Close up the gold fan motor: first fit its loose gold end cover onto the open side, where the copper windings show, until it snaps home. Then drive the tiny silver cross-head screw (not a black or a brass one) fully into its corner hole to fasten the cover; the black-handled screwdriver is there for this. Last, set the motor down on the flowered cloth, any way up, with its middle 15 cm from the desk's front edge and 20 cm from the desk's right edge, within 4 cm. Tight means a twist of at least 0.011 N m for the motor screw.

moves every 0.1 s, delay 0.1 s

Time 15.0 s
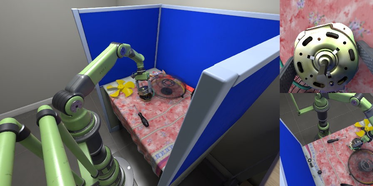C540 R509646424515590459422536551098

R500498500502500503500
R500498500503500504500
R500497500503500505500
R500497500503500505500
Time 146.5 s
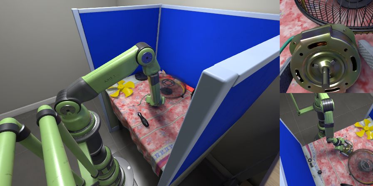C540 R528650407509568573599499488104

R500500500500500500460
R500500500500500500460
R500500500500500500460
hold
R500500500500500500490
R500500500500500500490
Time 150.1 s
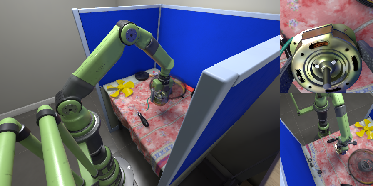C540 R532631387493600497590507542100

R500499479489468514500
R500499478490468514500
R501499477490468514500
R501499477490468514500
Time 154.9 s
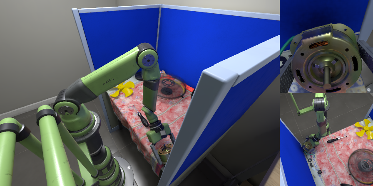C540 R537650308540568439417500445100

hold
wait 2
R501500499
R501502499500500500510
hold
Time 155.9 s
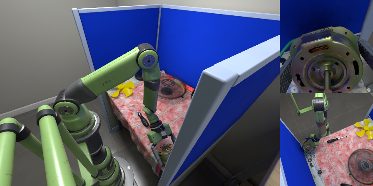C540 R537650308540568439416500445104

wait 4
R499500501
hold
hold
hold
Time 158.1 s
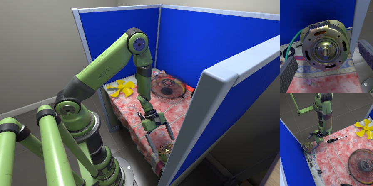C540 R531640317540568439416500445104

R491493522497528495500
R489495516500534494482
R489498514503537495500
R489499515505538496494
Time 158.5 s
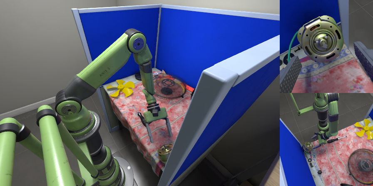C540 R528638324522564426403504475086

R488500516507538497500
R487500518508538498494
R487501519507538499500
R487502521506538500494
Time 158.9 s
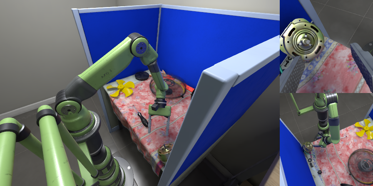C540 R523638330487570430404509527074

R486503522504538500500
R485503524503538501494
R484505524501538502500
R485507524501538502494
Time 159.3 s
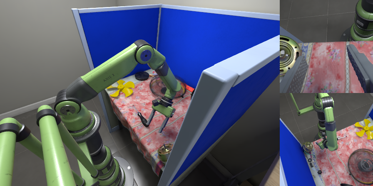C540 R518638339455574450430506571062

R485509523501538502500
R486510522503538503496
R488510521505538503500
R490509521506538502500
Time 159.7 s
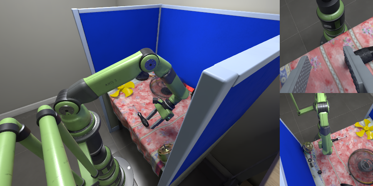C540 R512642348434573480474503597052

R492508520507538502500
R494506519507538502500
R496506518506538503500
R497505517505537504500
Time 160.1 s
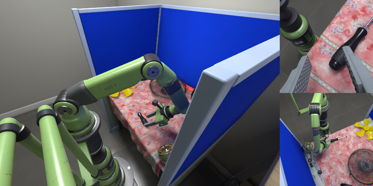C540 R508645356432570523526494596052

R498505516503538505500
R500505514501538505500
R501505513498538506500
R501505511497535506500
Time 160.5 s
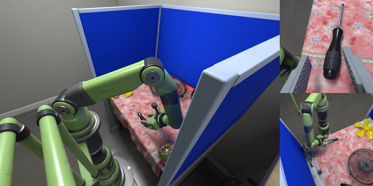C540 R507647362449565556570494571052

R501504507497523504500
hold
R500500501500502500500
hold
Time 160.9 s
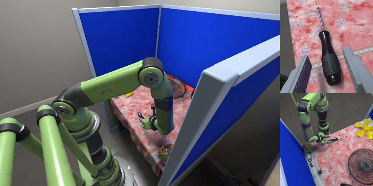C540 R507649365466565568590500544052

R500500500
R499506502500499500500
R497517506500497500500
R495524508500497500500
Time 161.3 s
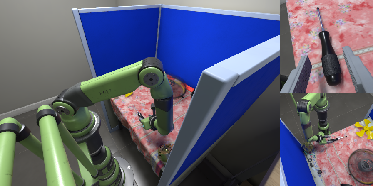C540 R507649365466564569590500544052

R496524507500497500500
R497519505
R499515503
R499510502
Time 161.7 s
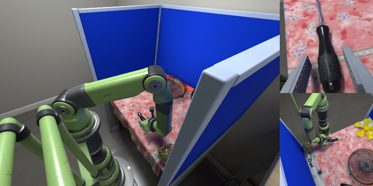C540 R506659368464564567588500547052

hold
hold
hold
R500500500500500500490
R500500500500500500460
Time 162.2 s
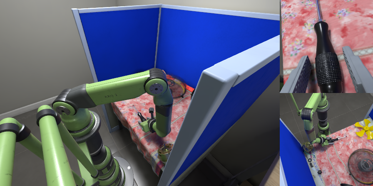C540 R506660368464564567588500547052

R500500500500500500460
R500500500500500500460
R500500500500500500464
hold
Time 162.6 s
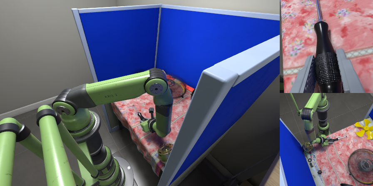C540 R506660368464564567588500547031

hold
hold
R499482502497499499500
R498464504492496498500
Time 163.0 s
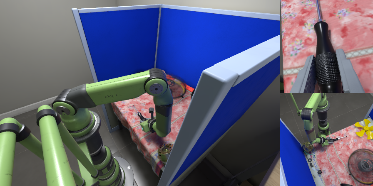C540 R505660368464564567588500547031

R499454504482492495500
R501456501475489494500
R504460498471487495500
R507465496469486496500
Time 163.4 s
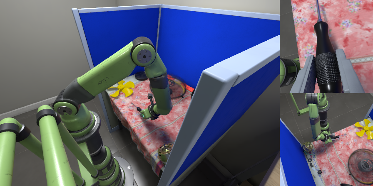C540 R505643369463582544582507556031

R509470494467487496500
R509474492466489494500
R510476490467491491500
R511477491467492487500
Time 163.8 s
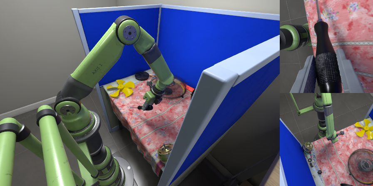C540 R509632367465594498574528561031

R513478491469493483500
R514479490470494479500
R517479486473495476500
R519481481475496473500
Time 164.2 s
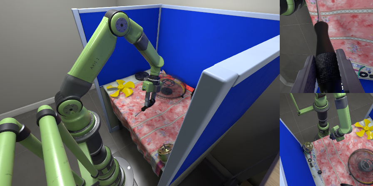C540 R514623363490590458576534555031

R522487476479496471500
R523493472483495470500
R523498471491495471500
R520502473498495474500
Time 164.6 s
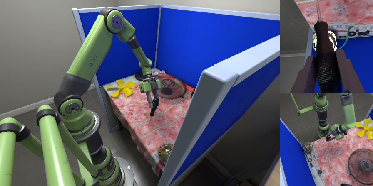C540 R522618354526573436583517553031

R512508482502496484500
R505513492
R501513499500500499500
R499509501
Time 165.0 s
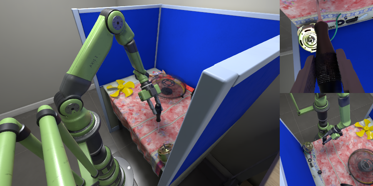C540 R527622348542567439582500557031

R496505505
R493504509
R491506513
R489509516
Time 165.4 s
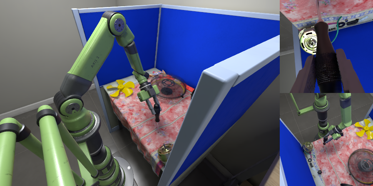C540 R525623351542566438583500556031

R487512519
R486514521
R486516520
R487516519
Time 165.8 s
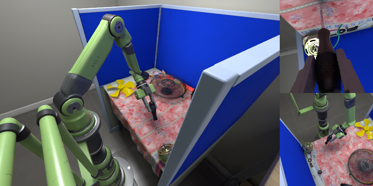C540 R520627358542566438583500556031

R487518518
R488518518
R489518516
R490518514
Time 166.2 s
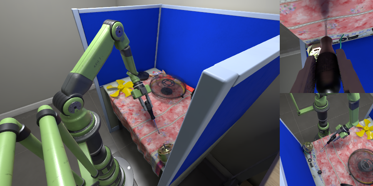C540 R515634365542566438583500556031

R492516512
R494513510
R497503506
R498494502
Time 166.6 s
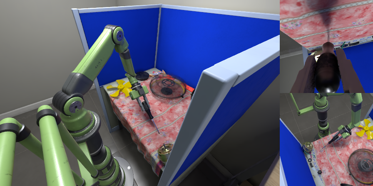C540 R512639370542566438583500556031

R499492500
R500495500
hold
hold
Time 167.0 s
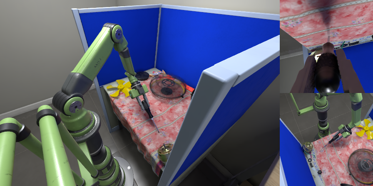C540 R512637370542567438583500556031

hold
R504490492
R507480484499499501500
R508476479496493507500
R506480480492486515500
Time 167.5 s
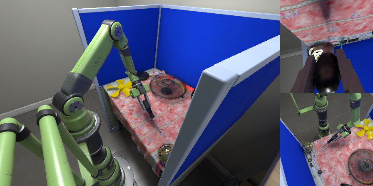C540 R514632366541567439582502557031

R505484481489481520500
R504486482488480522500
R503487482488479522500
R503487482488479522500
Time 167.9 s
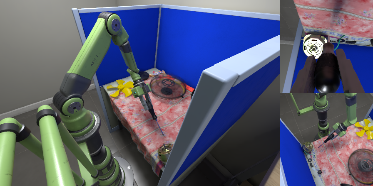C540 R516626359539569439561530573031

R504488482488479522500
R505490482488481521500
R505497484492487514500
R505504487496494506500
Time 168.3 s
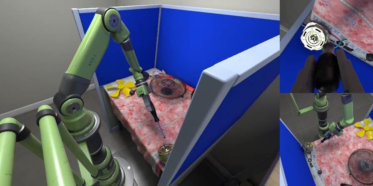C540 R517622352535570438528555578031

R504505493
R502502497
hold
hold
R500499499491485513500
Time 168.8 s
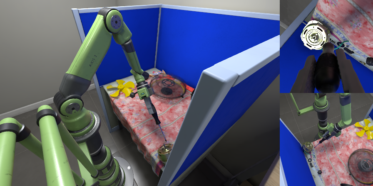C540 R518623349535570438524557578031

R500498498482470526500
R501498498477461535500
R501498499476461535500
R502497499476460535500
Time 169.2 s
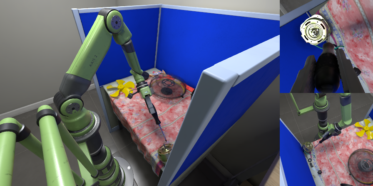C540 R519623348536568436483572567031

R502497499476460535500
R503498500477460536500
R503499501476461535500
R503499501476460535500
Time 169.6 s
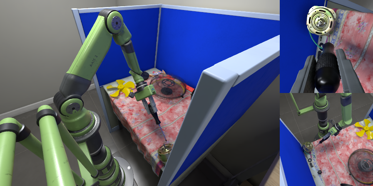C540 R519622348539565435425564518031

R502499501476460535500
R502499501476460536500
R503499502476460536500
R503500502476460535500
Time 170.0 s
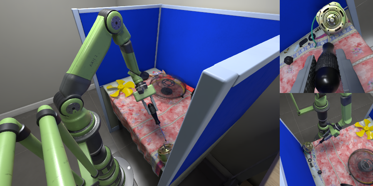C540 R520622348544563436412519457031

R502501502477461535500
R501501502476460535500
R501501502478463533500
R500501502485475522500
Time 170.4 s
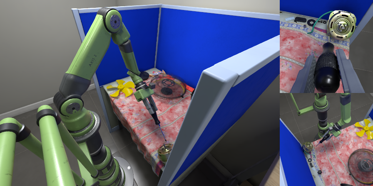C540 R521622349547565440450464421031

R500501501493489510500
hold
hold
hold
